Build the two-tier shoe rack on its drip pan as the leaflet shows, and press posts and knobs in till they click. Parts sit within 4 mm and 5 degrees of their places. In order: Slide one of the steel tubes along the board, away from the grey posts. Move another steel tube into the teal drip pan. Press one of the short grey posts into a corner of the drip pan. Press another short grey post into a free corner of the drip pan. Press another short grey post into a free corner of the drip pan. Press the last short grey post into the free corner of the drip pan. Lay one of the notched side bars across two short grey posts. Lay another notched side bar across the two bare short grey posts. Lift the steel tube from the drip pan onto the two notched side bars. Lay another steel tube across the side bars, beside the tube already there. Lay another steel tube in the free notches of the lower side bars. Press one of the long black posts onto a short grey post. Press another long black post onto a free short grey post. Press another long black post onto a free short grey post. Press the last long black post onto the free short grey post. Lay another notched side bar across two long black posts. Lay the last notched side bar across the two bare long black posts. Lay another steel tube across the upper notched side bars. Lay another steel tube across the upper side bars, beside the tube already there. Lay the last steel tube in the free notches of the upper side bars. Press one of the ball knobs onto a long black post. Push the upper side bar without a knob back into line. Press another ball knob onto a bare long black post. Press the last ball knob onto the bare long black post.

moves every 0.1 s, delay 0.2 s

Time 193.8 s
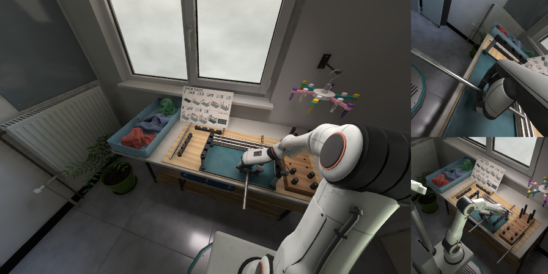C543 R561673359500600499405501532000t524551654i526582656m509561592r486558582l469559574e562542281

R500499500m500502498r500502498
hold
R500499499
hold
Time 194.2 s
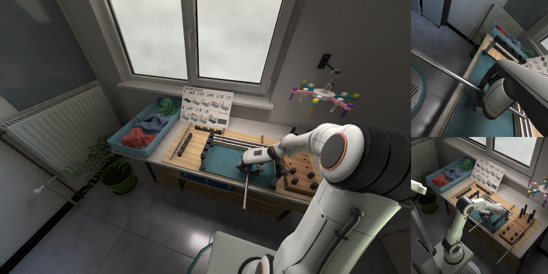C543 R561673359500600499405501532000t524551654i526582656m509563590r486560579l469560572e562542281

hold
R500490499500501500500
R499482500500503500500
R498480501500508499500
R496482502499514499500
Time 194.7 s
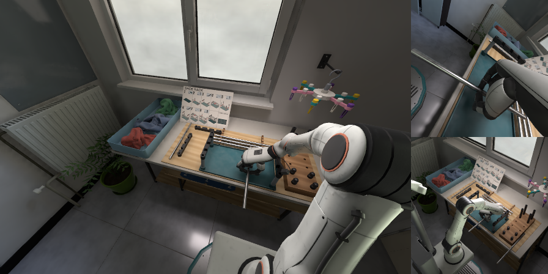C543 R560669359500600499406501534000t524551654i526582656m509564589r486560579l469559572e561541279

R495481502499518500500
R495480503499520500500
R495479503499521499500
R494479503499521499500
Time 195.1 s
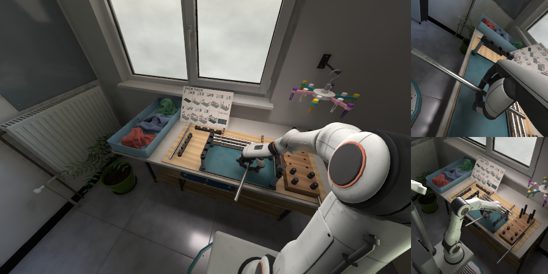C543 R559662360501600497418502557000t524551654i526582656m509564589r486560579l469559572e557537270

R494479503500521499500
R494479503500521499500
R494479503499521499500
R494479503499521499500
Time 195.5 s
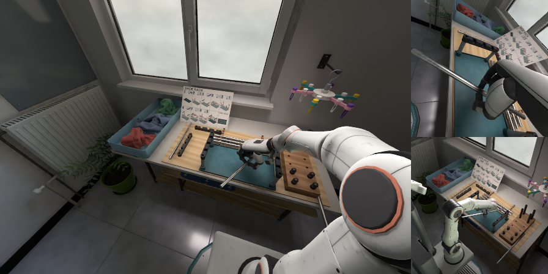C543 R556653362501600495440505580000t524551654i526582656m509564589r486560579l469559572e551534258

R494479504499521499500
R494480503499520499500
R494480503499520499500
R494480503499521499500
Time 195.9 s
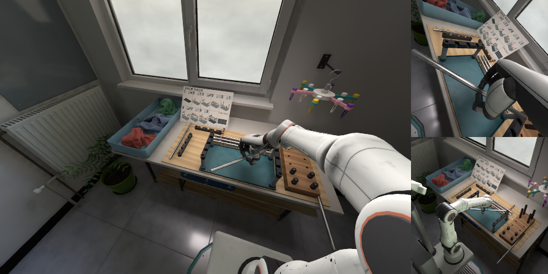C543 R554644364501600493469507595000t524551654i526582656m509564589r486560579l469559572e547534248

R495480503499520500500
R495480503498520500500
R494481503498520499500
R494483504499520499500
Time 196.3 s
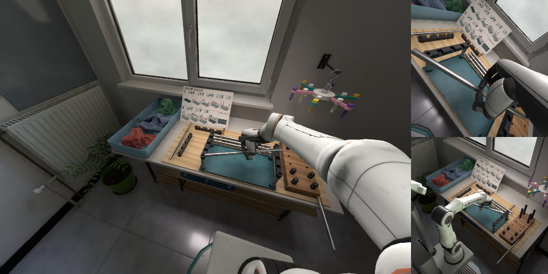C543 R551636365499600491500509600000t524551654i526582656m509564589r486560579l469559572e547534242

R496490503499517499500
R497500503499514499500
R497514501499510499500
R498525500499506500500
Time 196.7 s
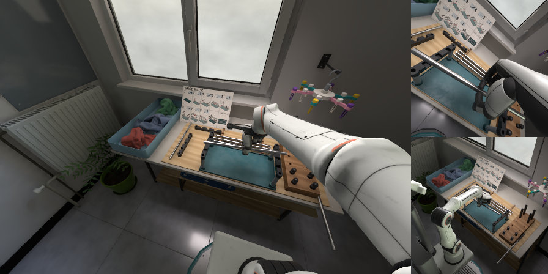C543 R549632367498600491526509596000t524551654i526582656m509564589r486560579l469559572e547534241

R500530500499503500500
R500528500
R500522499
R501514499
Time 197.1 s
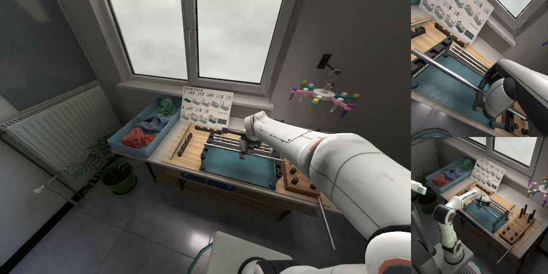C543 R549643367498599489532511594000t524551654i526582656m509564589r486560579l469559572e547534247

R501506499
hold
hold
hold
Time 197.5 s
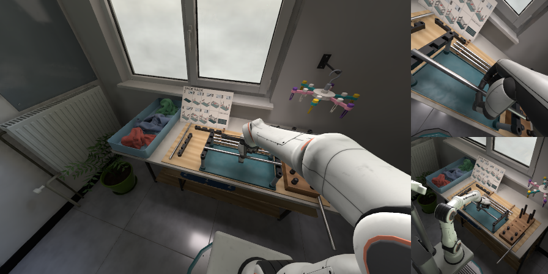C543 R549648367498599489531511594000t524551654i526582656m509564589r486560579l469559572e547534249

hold
R501504499
R501508499
R501509499
R501508499501500501500
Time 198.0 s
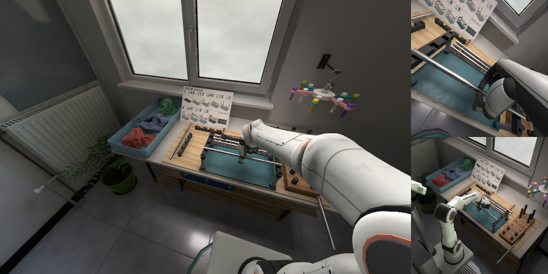C543 R549649367498599490531511594000t524551654i526582656m509564589r486560579l469559572e547534250

R501508499
R501507499
R500504500
R500501499
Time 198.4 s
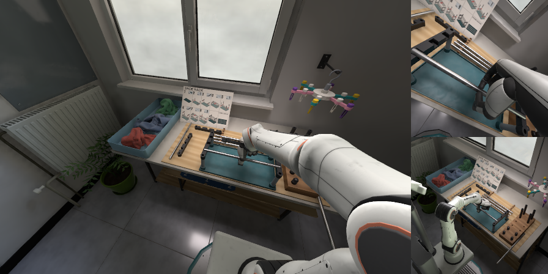C543 R549653367497599490531510594000t524551654i526582656m509564589r486560579l469559572e547534252

hold
hold
hold
R501501499t501506497i501493497
R501502499t500501500i500499500
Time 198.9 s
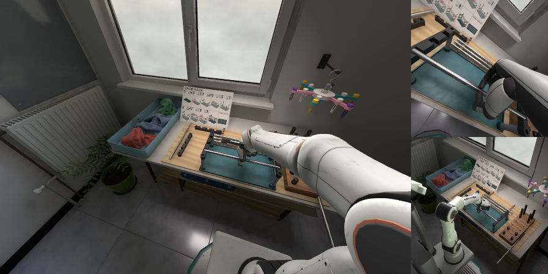C543 R549654367497599490531510594000t524551654i526582656m509564589r486560579l469559572e547534252

Rt500499500i500501500
R500501499t500499500i500502500
Rt500498500i500502500
hold
R501498500
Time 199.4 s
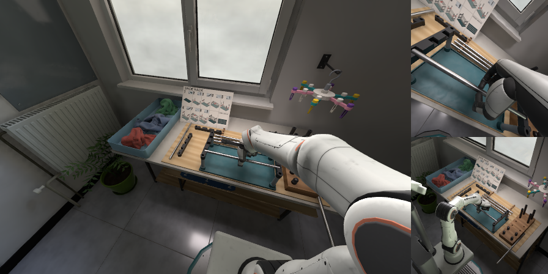C543 R549654367497599490531510594003t524549654i525584656m509564589r486560579l469559572e547534252

R501495500m500500502r500499501l500499501
R500485500i500501500m500499507r500500505l501498505
R500477501m500499508r500499505l500498504
R502479505t500499501m500500509r500498509l501498508
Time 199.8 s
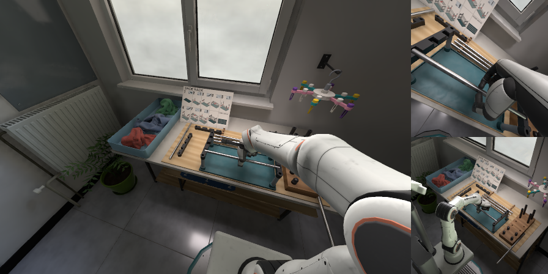C543 R549653367497599490531510594005t524548654i525585657m509563591r486559580l469559573e547534251

R504488510498500500500m500500508
R507500521497500501500m500500503r500499506l500500504
R510509531496499501500m500500503l500500502
R514516541495499501500m500500503r500500503l500500502
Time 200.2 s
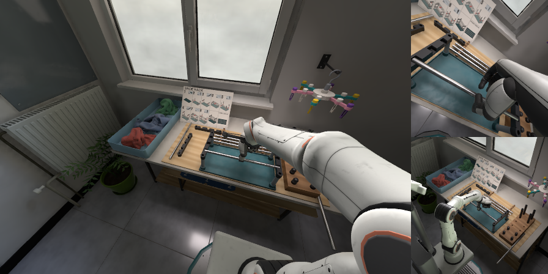C543 R550646371497599489531511594006t524547655i525586657m509562602r486557590l469556581e547534255

R516518550495500502500
R517520553495500502500l501499502
R517520553495499502500
R517520552496499501500
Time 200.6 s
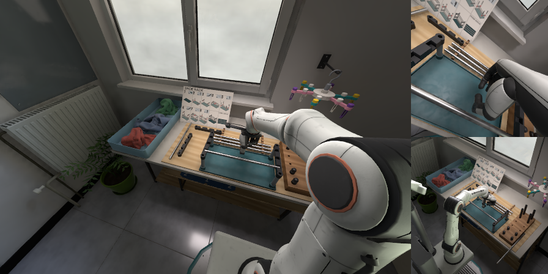C543 R555653390495598480530521593006t524547655i525586657m509562605r486557593l469556583e549540281

R516519551496500501500
R515517548497500501500
R515516546497500501500
R512515539497500501500
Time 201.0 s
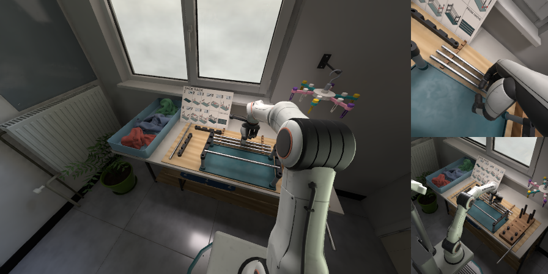C543 R562662412493595470528531591006t524547655i525586657m509562605r486557594l470555585e553556305

R510514532498499501500
R507513521500499501500
R505515510
R502512503501501500500
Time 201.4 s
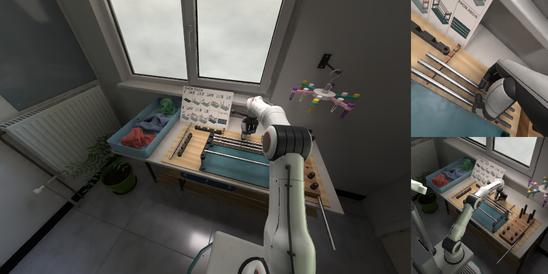C543 R566669428491593465527536589006t524547655i525586657m509562605r486557594l470555585e556574320

hold
hold
R500498499
hold
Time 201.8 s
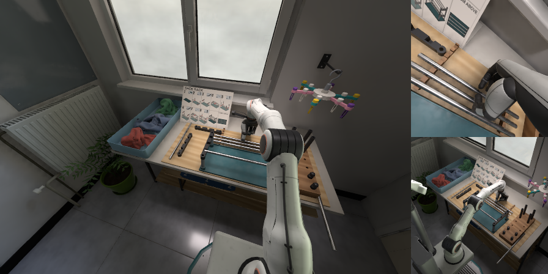C543 R567673430491593465527537589006t524547655i525586657m509562605r486557594l470555585e557576321

hold
hold
R502507498
R503514498
R502515498
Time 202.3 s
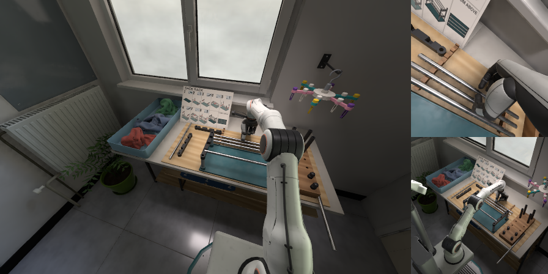C543 R567673430491593465527536589006t524547655i525586657m509562605r486557594l470555585e557576321

R500510499
R500505499
hold
hold
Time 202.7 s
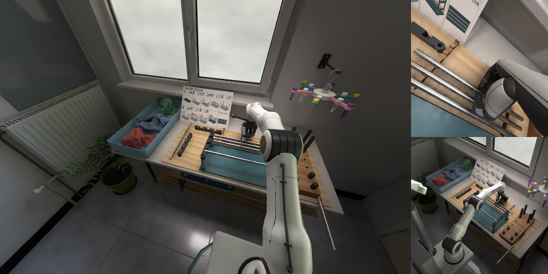C543 R568679430491593465527536589006t524547654i525586657m509562605r486557594l470555585e557578322

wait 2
R499500498t500505500i500495500
hold
R499500498t501500500i500495500
R499500497t501501499i501497498
Rt501507497i501492496m500500497r499501497l500501497
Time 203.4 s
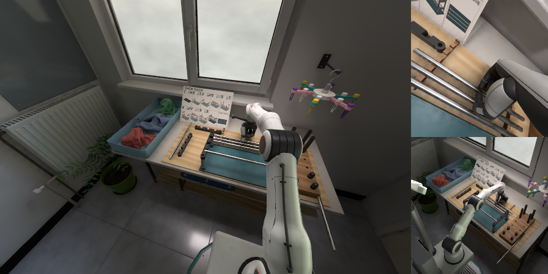C543 R567679430491593465527536589001t524550655i525583657m509562605r486557594l470555585e557578322

Rt502512495i503488493m500499495r500500496l501500496
Rt502513495i503487493r500500496l501501496
R500499499t502513495i503486493m500500495r500500496l501501496
R500496499m500500496r500500496l501501496
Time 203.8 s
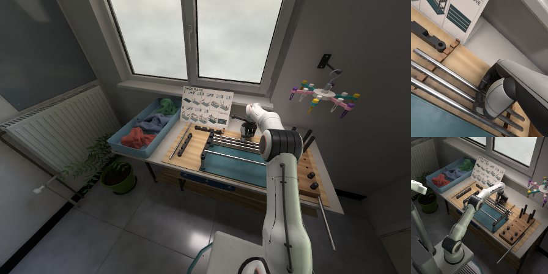C543 R567679429491593465527536589000t524552653i526582656m509562601r486557590l470556581e557577322

R500493499m500500496r500501496l500501497
R500490499t501512494m500500496r500501496l500501497
R501488499m500500496r499501496l500501497
R501486499m500500496r499501496l500501497
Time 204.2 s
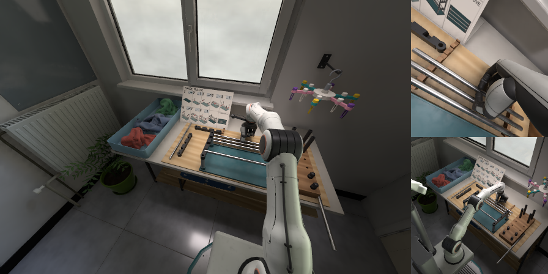C543 R567678429491593465527536589000t525552654i527582656m509562596r486558585l470557577e557576322

R501486499m500501496l500501497
R501491499r500502498l500501498
Rt502513494m500502498
hold
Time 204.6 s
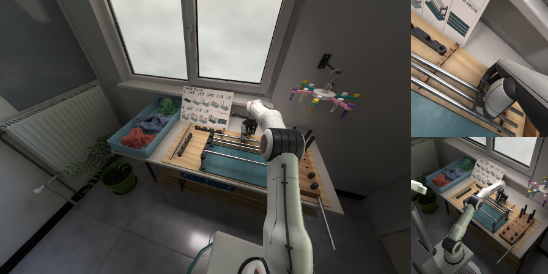C543 R567673429491593465527536589000t524552654i527582656m509562590r486559581l469559573e557575321

R500499499r499502499
hold
hold
R500488499
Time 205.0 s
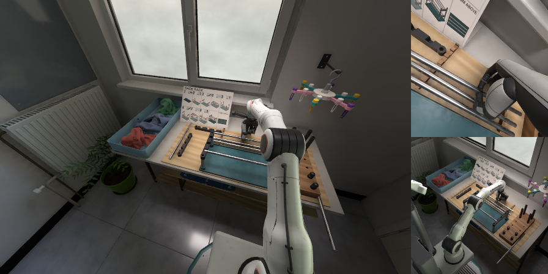C543 R567673429491593465527536589000t524552654i527582656m509564589r486561580l469559572e557575321

R500477499
R500466496
R499461492501500500500
R496457484
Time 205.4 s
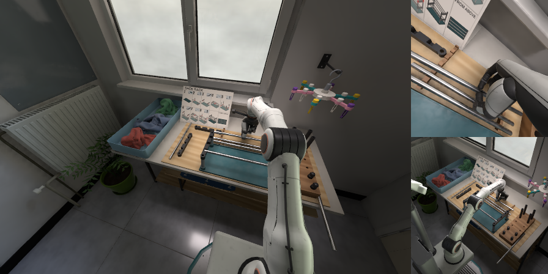C543 R567667429491593465527536589000t524552654i527582656m509564589r485561580l469559572e556572319

R493457475502501499500
R491465466503501499500
R489472458503501499500
R487481450503502499500
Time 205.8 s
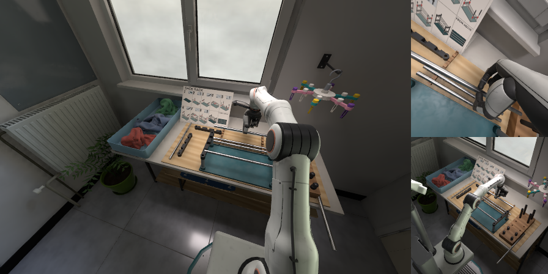C543 R565649421491595469529532590000t524552654i527582656m509564589r485561580l469559572e554557306

R485488446504502499500t503513494
R484494445504502500500
R485497448503502500500
R489498456502501499500
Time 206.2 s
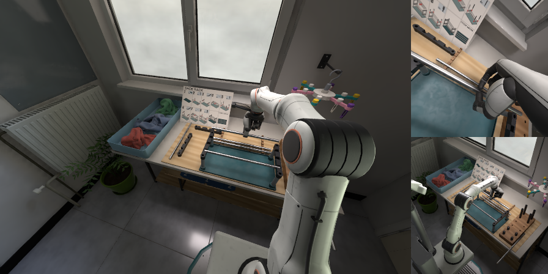C543 R559642400492597476531525592000t524552654i527582656m509564589r485561580l469559572e550541281

R491499465501500499500
R494503476500500500500
R496508486500501500500
R499512494
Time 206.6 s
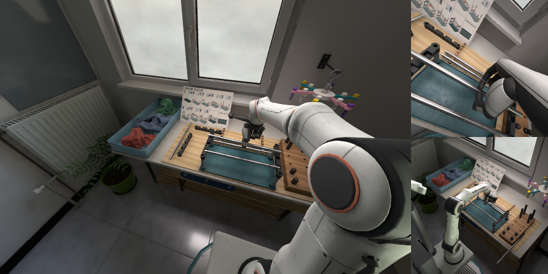C543 R554642383493598481533520592000t524552654i527582656m509564589r485561580l469559572e548536266

R500511498
R500507499
hold
hold
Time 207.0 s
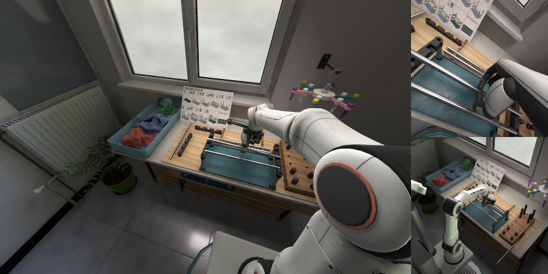C543 R554647381492598481534521592000t524552654i527582656m509564589r485561580l469559572e548536266

hold
hold
R500499499499500498500
R499499499499500496500
R499499500499500496500
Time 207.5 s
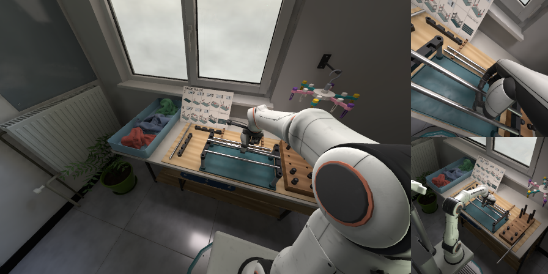C543 R553647381494598480534521592000t524552654i527582656m509564589r485561580l469559572e548536267

Rt504513493i501487493
hold
hold
hold
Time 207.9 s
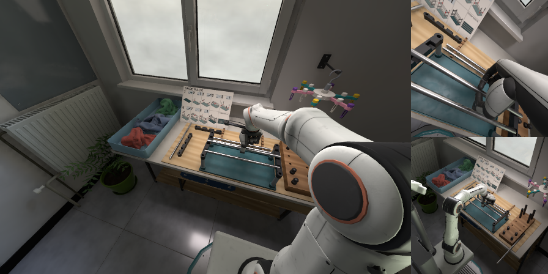C543 R553647381497598479535521591000t526552654i526582656m509564589r485561580l469559572e547536267

hold
R499498499500497500500
R498498499500494499500
R498498499500494499500
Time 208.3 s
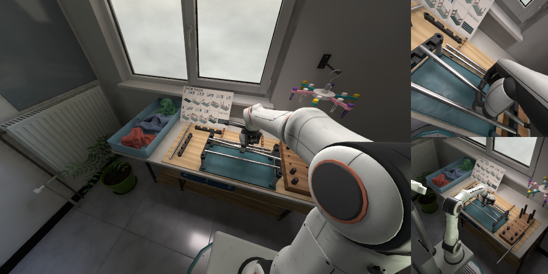C543 R553647381497598479533521592000t526552654i526582656m509564589r485561580l469559572e547536267

R498499499500496499500
R499499500500498500500
hold
R501499499
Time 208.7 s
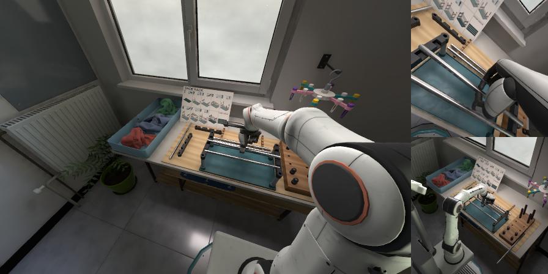C543 R552647381500598479527520594000t526552654i526582656m509564589r485561580l469559572e547536267

hold
hold
R501499499501498501500
R503499499501496501500t501513494
R504499498501496502500
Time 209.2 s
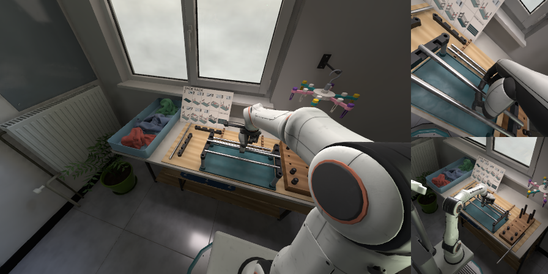C543 R552647381500598479527520594000t526552654i526582656m509564589r485561580l469559572e548536267

R503499498500497502500
R501499498500498501500
R500499499
hold
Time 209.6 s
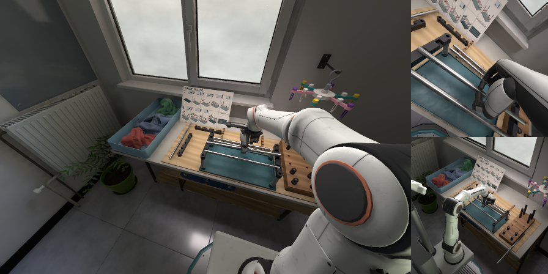C543 R553647381499598479521521596000t526552654i526582656m509564589r485561580l469559572e548536267

hold
hold
R501503499501502501500
R501507500501503502500
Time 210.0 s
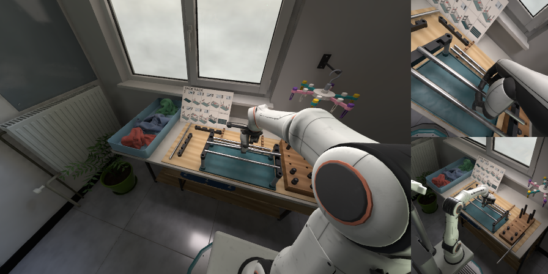C543 R553647381499598479521521596000t526552654i526582656m509564589r485561580l469559572e548536267

R501509500
R500508499500501501500
R500508499
R501507499
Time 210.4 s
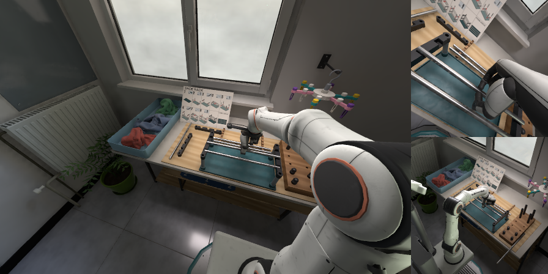C543 R553650381496598480523520595000t526552654i526582656m509564589r485561580l469559572e548536268

R501504499
R500501499
hold
hold
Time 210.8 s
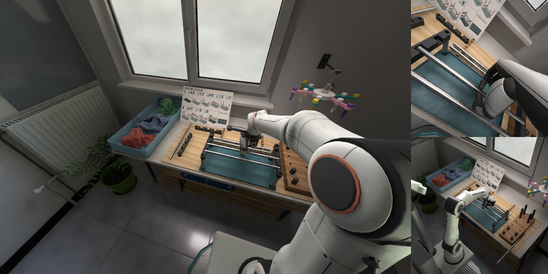C543 R553653381496598480523521595000t526552654i526582656m509564589r485561580l469559572e548537269

hold
Rt500507497i501493497
R501500499t499500500i500499500
Rt500499500i500501500
Rt500499500i500502500
Rt501499500i500502500
Rt501498500i500502500
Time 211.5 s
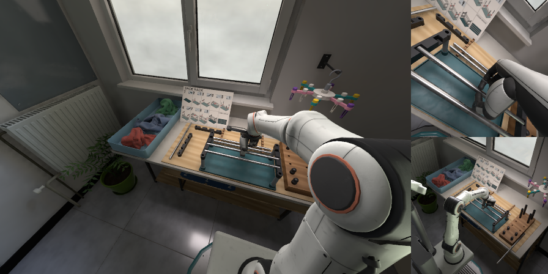C543 R553653381496598480523520595002t525550655i526583657m509564589r485561580l469559572e548537269

R500498499
R500495499t500498499
R500485500i500501500m500499503r500499502l500499502
R501477502t499500500m500499508r501496505l500498505
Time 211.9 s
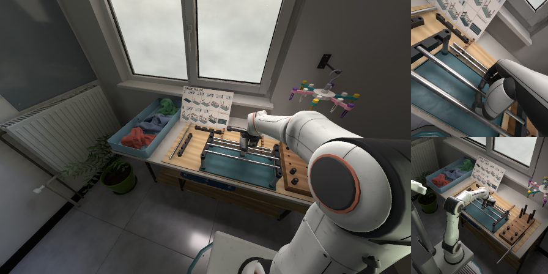C543 R553653381496598480523521595005t526548654i526585657m509564589r485561580l469559572e548536269

R502480506t499500501m500499508r501499504l501496506
R504492512498500500500t499500501m499500509r501498508l501498507
R507507522497501500500m499499508r500499507l501500505
R511518533496501501500m500500503r499500505l500501504
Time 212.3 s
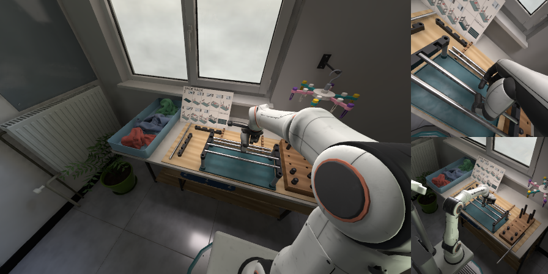C543 R554646383496598480523520595006t525547654i526586657m509563597r486559584l469556578e549537270

R513526542495502502500m500500503r499500503l501500502
R515530549495502502500i499500500m500500503r500500503l501500502
R515531550496502501500l501499502
R515529548497502501500
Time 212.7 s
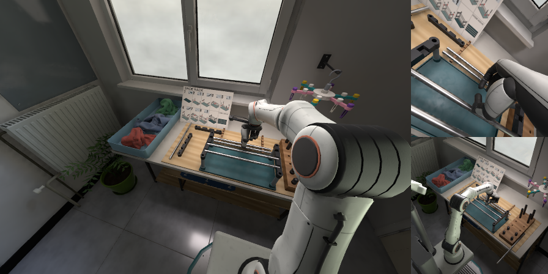C543 R558654399494596472525528593006t525547655i526586657m509562603r486558592l469556583e551546292

R513525541497501501500
R511522534498501501500
R506521522
R503520510
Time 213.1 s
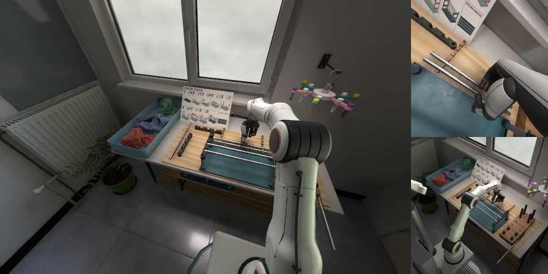C543 R564666418491593465526536589006t525547655i525587657m509562605r486558593l470555585e555564313

R501512502
R501502500501500500500
hold
hold
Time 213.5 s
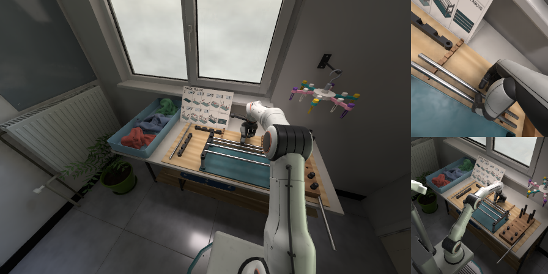C543 R565673422491593465527536589006t525547655i525587657m509562605r486558593l470555585e556568316

hold
hold
R501507497
R502515497
R502516497500501500500
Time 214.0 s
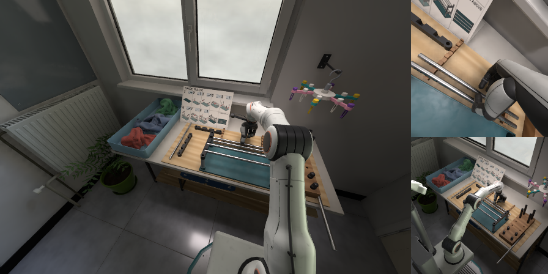C543 R565673422491593465527536589006t525547655i525587657m509562605r486558593l470555585e556568316

R501510498
R500504499
R500502499
hold
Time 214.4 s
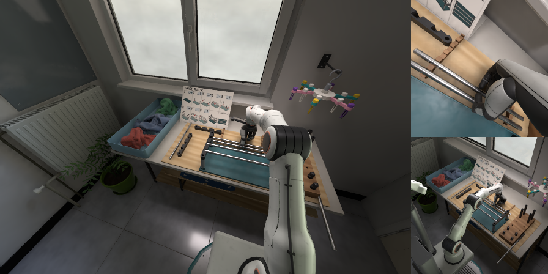C543 R565679422490593465527536589005t525547654i525587657m509562605r486558593l470555585e556570317

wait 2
R499501498t500504501i501495500
hold
R499500497t500499500i501494499
Rt500500499i500497498
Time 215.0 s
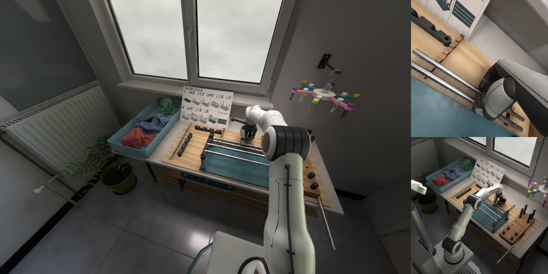C543 R565679422490593465527536589002t524550654i525584657m509562605r486558593l470555585e556570317

Rt501506497i501492496m500500497r500500497l500501497
Rt501512495i502488493m500499495r500500496l501500496
Rt502513495i503487493r500500496l501501496
Rt502513495i503486493m500500495r500500496l501501496
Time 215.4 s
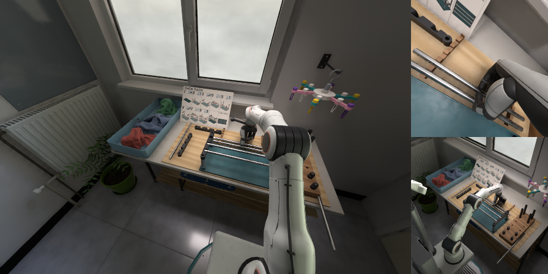C543 R565679422491593465527536589000t525551653i526582656m509562603r486558592l470556583e556570317

R500496498m500500495r500500496
R500493498t501512495m500500496r499501496l500501497
R500490498m500500496r499501496l500501497
R500488499m500500496r500501496l500501497
